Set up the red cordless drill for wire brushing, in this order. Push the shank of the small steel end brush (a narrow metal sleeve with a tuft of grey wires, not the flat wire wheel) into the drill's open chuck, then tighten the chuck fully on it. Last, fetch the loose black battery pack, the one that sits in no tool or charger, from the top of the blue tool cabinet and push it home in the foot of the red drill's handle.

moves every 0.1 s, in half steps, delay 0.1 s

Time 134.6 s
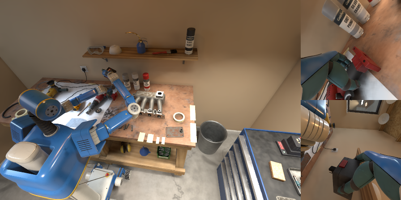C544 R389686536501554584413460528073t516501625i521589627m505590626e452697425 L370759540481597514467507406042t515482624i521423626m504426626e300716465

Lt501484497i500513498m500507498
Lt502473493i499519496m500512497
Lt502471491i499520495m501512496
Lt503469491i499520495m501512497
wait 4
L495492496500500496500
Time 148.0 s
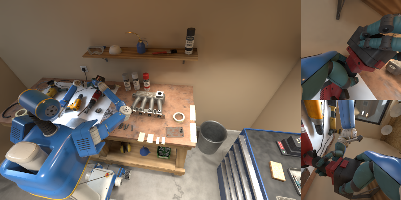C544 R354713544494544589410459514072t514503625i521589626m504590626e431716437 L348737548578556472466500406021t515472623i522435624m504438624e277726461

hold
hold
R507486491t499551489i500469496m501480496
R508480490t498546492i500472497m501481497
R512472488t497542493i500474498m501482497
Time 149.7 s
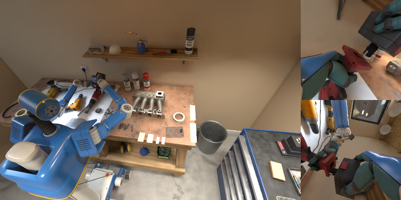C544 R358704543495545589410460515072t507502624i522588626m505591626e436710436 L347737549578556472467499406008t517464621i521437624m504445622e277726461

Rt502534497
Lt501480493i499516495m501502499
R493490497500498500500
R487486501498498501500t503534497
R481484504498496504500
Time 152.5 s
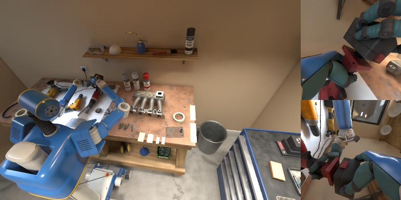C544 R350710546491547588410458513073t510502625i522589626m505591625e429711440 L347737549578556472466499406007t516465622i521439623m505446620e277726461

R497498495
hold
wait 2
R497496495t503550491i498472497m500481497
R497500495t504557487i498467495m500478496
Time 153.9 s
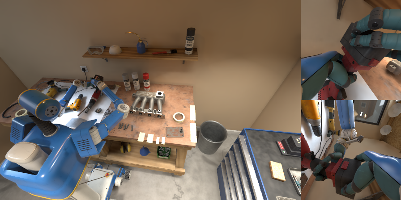C544 R349714547490546588411457513071t507503624i521589626m504591626e428713440 L347738549578556471467498406007t516464621i521438623m505446620e277725462

R493530500
R493534500495500496500t510557485
R493534500
R493536500495500496500t512557485i500464494m501475495
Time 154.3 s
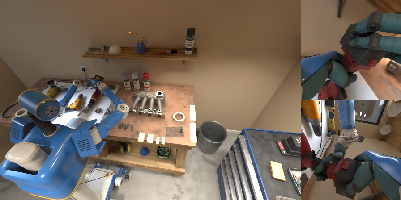C544 R349716548490546588411456513071t506504624i520589626m503591626e427713440 L347738549578556471467497406007t516464621i521438623m505446620e277725462

R493538500
R494540501
Lt499484494
hold
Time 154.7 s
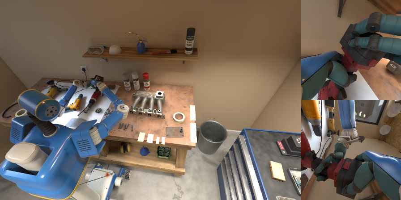C544 R349716548490545588411456512071t505504624i519589626m503592625e427714440 L347738549578556471467496406007t516463621i521437623m505446620e277725462

hold
R494542501
R491548501
R491552501
R492556502
R490560503 Lt502481492i499517495m500500501
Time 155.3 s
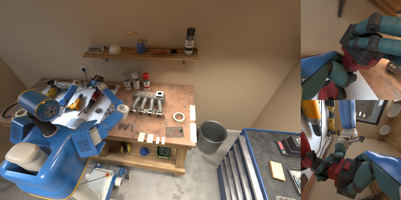C544 R348717548490545589412455512071t503505624i519590626m502593625e426715440 L347738549578556471467496406007t516463621i521437623m505446620e277725462

R489562504
R489562504
R490562503
Rt518555487
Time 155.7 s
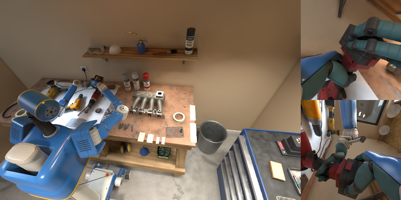C544 R348718548489544589412455512071t499506623i518590626m502593625e425716440 L347738549578556471467497406006t516462621i519436623m505445622e277725462

hold
hold
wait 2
R495546503
R497536502
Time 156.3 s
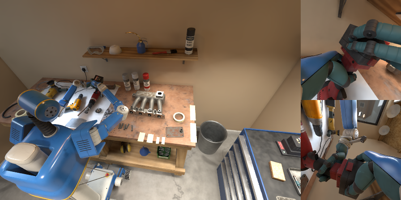C544 R348718548489544589412454512071t498506623i518591626m502593625e425716440 L347738549578555471467497406006t516462621i519436623m505445622e277725462

R498526501
R499516498
R498508497
R499500494496500493500 L502488496
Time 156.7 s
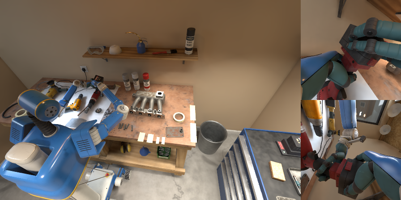C544 R348717548490546588411456513071t502505623i520590626m504593625e427714440 L347738549578555471467497406006t516463621i519437623m505445622e277726461

R500494493
R499488491498500497500
R499484491
R498480489502500499500 Lt502479492i501514496
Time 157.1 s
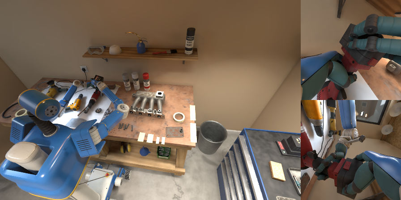C544 R349716548491547588410458513071t506504624i522590626m505592625e428713440 L347738549578556471466498406007t516464621i519439623m505446621e277726461

R501480490
R502480492t509557485m499475496
hold
hold
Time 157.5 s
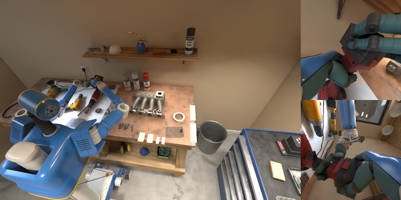C544 R349714547491547588410459513071t506504624i523589626m506592625e428712440 L347737549578556472467499406007t516464621i521439623m505446621e277726461

hold
hold
R502484492
R504480491
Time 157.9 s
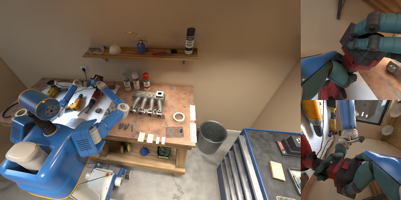C544 R349714547491547588410459513071t506504624i523589626m506592625e428712440 L347737549578556472467499406006t516464621i521439623m505446621e277726461

R504478491
R504478491t507557485
R504478491t511557485
hold
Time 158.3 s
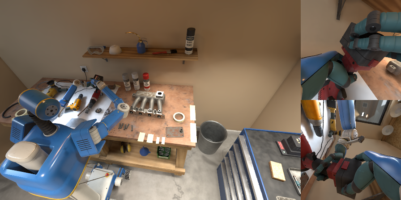C544 R349714547491547588410459513071t507504624i524589626m507592625e428712440 L347737549578556472466500406006t516464621i521439623m505445621e277726461

hold
hold
hold
R499492494t505531498i498481499m498487499
R497500495t499500500i500499500m500499500
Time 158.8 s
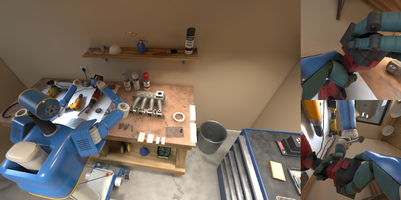C544 R349713547492547588409460513071t508504624i524589626m507591625e428711440 L348737549578556472466500406006t516464621i521439623m505445621e277726461

R497506495t500498500i500502500m500502500
R500510496t500497500i500505500m500504500
Rt502492500i499511500m499511500
R499506494t505486498i498513499m498514500
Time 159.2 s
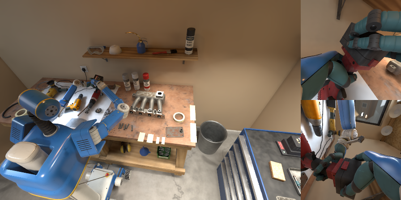C544 R349714547491546588410458513080t508499624i524593626m507595625e428713440 L347737549578556472467499406006t516463621i521438623m505445621e277726461

R497492479498500501500t508487497i498509498m498510500
R499480459t508491497i498505498
R506466436t503498500i499503499
R513458420t500502501i499503499m499500500
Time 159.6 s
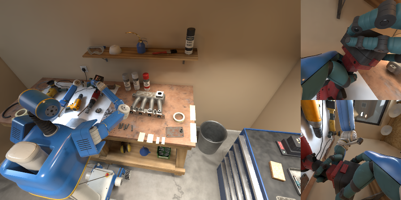C544 R349713542491547588410458513096t516484621i522603625m505607626e431716437 L347737549578556472467499406006t517463621i521438623m505445621e277726461

R529454415
R548456420 L499494494503500501500
R569464431 L508498493504500507500
R586472445 L517502493506500518500
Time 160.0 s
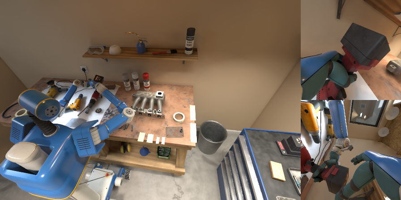C544 R357704527491547588410458513096t515487623i521606624m504607626e443716428 L348737549577557472467498406006t517463621i521438623m505445621e277725462

R597478456e577464438 L524504490507500524500
R599480462e572458434 L526506489507500528500
R600482464t500501500e569450429 L528508488508500530500
R598482465e563442426 L529510490508500533500
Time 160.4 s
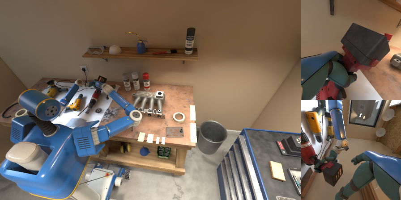C544 R377701518491547588410458513096t515487623i521606624m504607626e459708414 L353741548566571474467495406006t517463621i521438623m505446621e279723463

R594484467e554440426 L530514492509500534500
R591482469e541454432 L528514493510500536500
R579484472e527474444 L525514492511500538500
R566486475 L525512492511500538500
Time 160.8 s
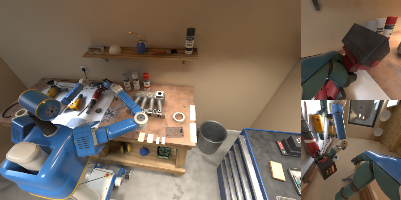C544 R397698512491547588410458513096t516488623i521606624m504607626e469698399 L359747547546586477470491405006t517463621i521438623m505446621e285719465

R553488476 L525514492511500538500
R543488479 L525514492511502538500
R526490485 L523514491512502540500
L521514492511502538500
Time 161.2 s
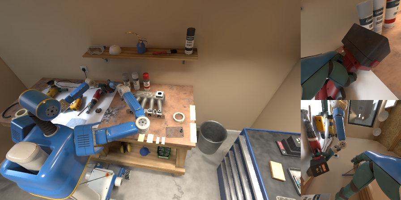C544 R408696509491547588410458513096t516488623i521606624m504607626e471700392 L363753546520596483473488404006t517463621i521438623m505446621e295714466

L517514493510500536500
L512514493510500533500
L510514494509502532500
L508512493508502530500
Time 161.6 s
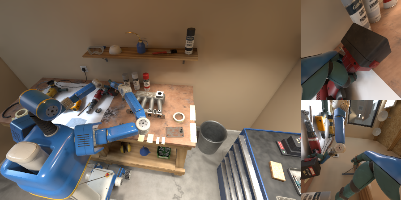C544 R408696509491547588410458513096t516488623i521606624m504607626e471700392 L366759546495599488476487404006t516463621i521438623m505445621e306709465

L508510493509502527500
R497496495 L503506493509502523500
L499498494505500513500
L497490495
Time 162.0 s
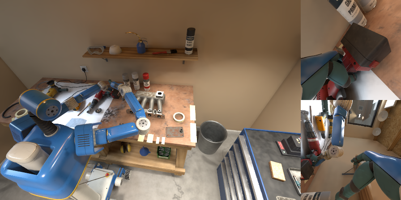C544 R409696509491547588410458513096t516488623i521606624m504607626e471700392 L367763546477597493478488403006t517463621i521439623m505445621e316707462

hold
hold
L494490494500502500500
hold
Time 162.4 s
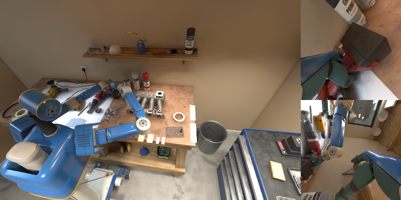C544 R408696509491547588410458513096t516488623i521606624m504607626e471700393 L367764546476597493478488403006t517463621i521439623m505445622e317706462

hold
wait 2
R492494495
R491496496
hold
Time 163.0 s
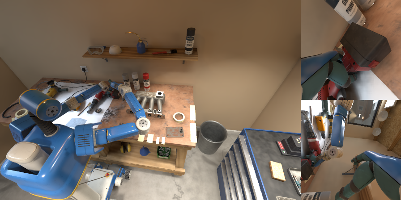C544 R408696509491547588410458513096t516488623i521606624m504607626e471700393 L367763546476597493478488403006t517463621i521439623m505445622e317706462

hold
hold
hold
hold
hold
hold
hold
hold
hold
hold
hold
hold
hold
hold
hold
hold
hold
hold
hold
hold
hold
hold
hold
hold
hold
hold
hold
hold
hold
Lt501479491m500502499
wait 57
Li498513497
hold
Lt500478490
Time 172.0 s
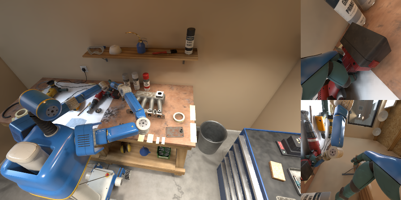C544 R408697509491547588410458513096t516488623i521606624m504607626e471700393 L367764546476597493478488403006t517463621i520439623m505446621e317706462

hold
hold
L495490496
hold
Li500512497
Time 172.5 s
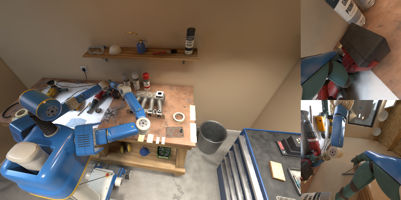C544 R408697509491547588410458513096t516488623i521606624m504607626e471700393 L367763545476597493478488403006t516463621i519439623m505446621e317706462

L494496494t501483494i500509498m500501500
Lt500494498i500503499
Lt500501500i500499500m500499500
Lt500502500i500497501m500497500
Lt500504500i499495501m500495500
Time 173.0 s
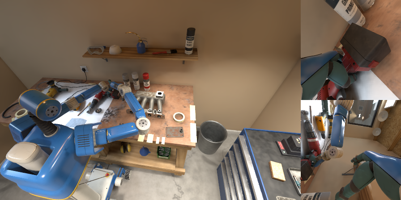C544 R408697509491547588410458513096t516488623i521606624m504607626e471700393 L367764545476597493478488403009t516466622i520438622m505445622e317707462

Lt499520502i500478503m500476503
Lt499537502i501461501m500466503
Lt499530501i502459498m500472502
Lt500515500i503465494m500485500
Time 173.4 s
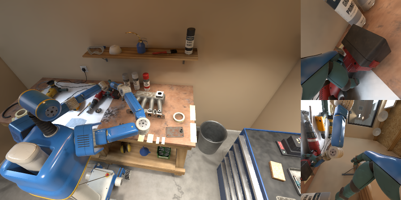C544 R408696508491547588410458513096t516488623i521606624m504607626e471700393 L367762545476597494478488403063t515492625i519412626m505417625e317706462

Li503481494
Li503492497m500498500
Li502502501
Li499514505m500497501
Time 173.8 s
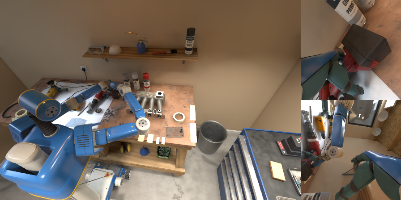C544 R408696508491547588410458513096t516488623i521606624m504607626e471700393 L367763545476597494478488403087t515500624i523386620m504409625e317706462

L496498498i498516505
Li498516505m500497501
L496500498i499514503m500499500
R497496499 L496500498i500513502m500501499
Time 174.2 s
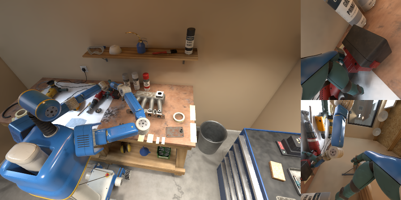C544 R408696508491547588410458513096t516488623i521606624m504607626e471700393 L367762546477597494478489403083t515500624i521398624m504406626e317706462

Li500511502
L496500498m500501500
L496500498i501506501
L495498496
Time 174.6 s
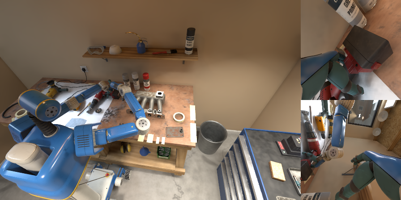C544 R408696508491547588410458513096t516488623i521606624m504607626e471700393 L367762547477597494478489403078t515500624i520406626m504407625e320704461

L495496496i501503500
L496492498i501501500
L499480498i501499500
L503464498i500497500
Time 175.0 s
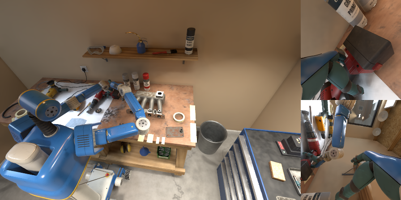C544 R408696508491547588410458513096t516488623i521606624m504607626e471700393 L367762547476597493478488403077t515500624i521409626m504407625e322702461

L508444498i500499499
L511426496i499499499
L506412487
L497406476i500499500e439486531
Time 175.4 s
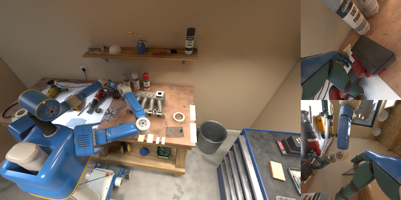C544 R408696508491547588410458513096t516488623i521606624m504607626e471700393 L370750547476597493478488403077t515500624i521407625m504407625e324695461

L481414467
L474424460
L473436458
L475444461
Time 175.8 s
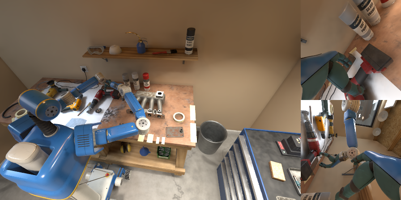C544 R408696509491547588410458513096t516488623i521606624m504607626e471700393 L367734541476597494478488403078t515500624i521406625m504407625e308695467

L481454467
L483466475
L489480486
hold
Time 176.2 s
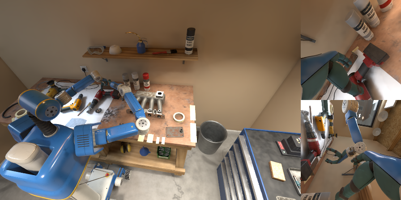C544 R408696508491547588410458513096t516488623i521606624m504607626e471700393 L364725535476597494478488403078t515500624i521406625m504407625e302694469

L498496497
hold
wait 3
L496500500
hold
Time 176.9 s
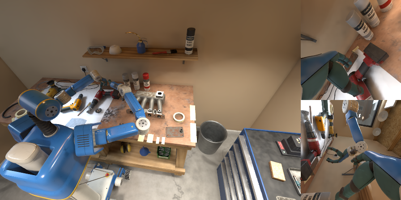C544 R408696508491547588410458513096t516488623i521606624m504607626e471700393 L364725535476597493478488403078t515500624i521406625m504407625e302694469

hold
hold
hold
hold
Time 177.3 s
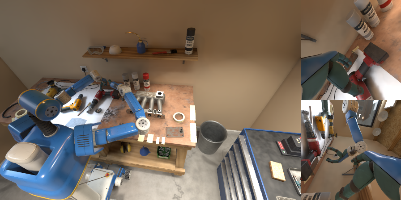C544 R408696508491547588410458513096t516488623i521606624m504607626e471700393 L364725535476597493478488403078t515500624i521406625m504407625e302694469

hold
hold
hold
hold
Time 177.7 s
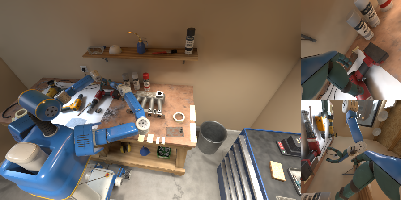C544 R408696508491547588410458513096t516488623i521606624m504607626e471700393 L364725535476597493478488403078t515500624i521406625m504407625e302694469

hold
hold
hold
hold
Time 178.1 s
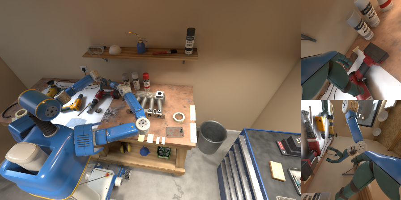C544 R408696508491547588410458513096t516488623i521606624m504607626e471700393 L364725535476597493478488403078t515500624i521406625m504407625e302694469

done
